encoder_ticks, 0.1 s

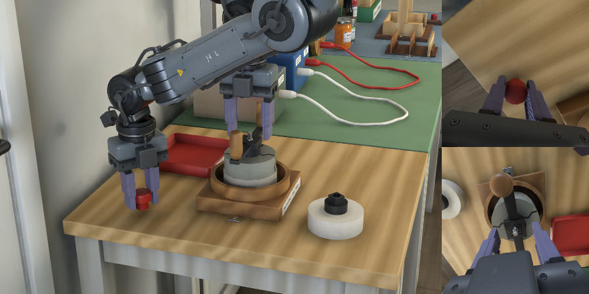R joints 57 16 -104 92 -67 -32 73, 319 -41 138, 0 0 -100, 100 0 0, 56. L joints 20 -11 -15 44 12 -66 146, 487 81 33, 0 0 -100, -65 -76 0, 33. Torso joints 672. Base. Camera -62 1144 647, 32 -86 -40, -94 -34 -3
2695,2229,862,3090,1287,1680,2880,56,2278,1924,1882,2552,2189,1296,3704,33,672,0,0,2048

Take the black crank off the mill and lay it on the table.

2681,2225,854,3064,1316,1677,2852,56,2278,1924,1882,2551,2189,1297,3704,0,672,0,0,2048
